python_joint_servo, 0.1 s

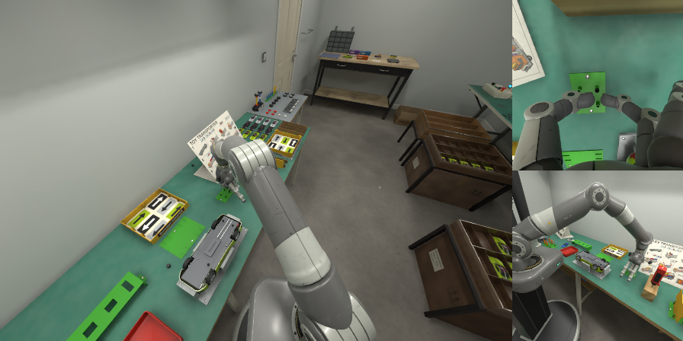R joints -36 54 -6 72 -12 64 130, 624 365 42, -1 -1 -100, -46 -89 2, 8, tips 0 -17 158, 30 125 157, 0 15 160, -30 124 157. Torso joints 741. Base. Camera 21 163 812, 70 5 -71, 8 -100 0
arm.servo_j([-0.636, 0.948, -0.099, 1.261, -0.211, 1.117, 2.270])
arm.gripper.move(0.008)
arm.move_thumb(0.000, -0.017, 0.158)
arm.move_index(0.030, 0.125, 0.157)
arm.move_middle(0.000, 0.015, 0.160)
arm.move_ring(-0.030, 0.124, 0.157)
torso.move(0.741)
base.move(0.000, 0.000, 0.000)

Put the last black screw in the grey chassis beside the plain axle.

arm.servo_j([-0.637, 0.974, -0.098, 1.259, -0.199, 1.087, 2.280])
arm.gripper.move(0.009)
arm.move_index(0.030, 0.124, 0.157)
